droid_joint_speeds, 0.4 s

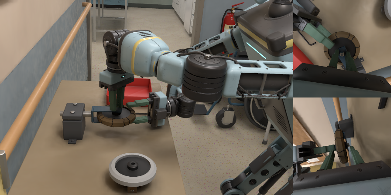R joints 84 20 -95 106 -36 -70 6, 559 35 71, 94 33 0, 0 -1 -100, 50. L joints 118 10 -88 64 89 -92 14, 604 52 107, 1 0 -100, 65 76 1, 22. Torso joints 406. Base. Camera 588 984 580, -8 -90 -43, -100 6 6

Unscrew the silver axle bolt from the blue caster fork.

[0.00, 0.00, 0.00, 0.00, 0.00, 0.00, 0.00, 0.55, -0.01, 0.00, 0.00, 0.00, 0.00, 0.01, -2.08, 0.80, 0.001, 0.000, 0.000, 0.000]
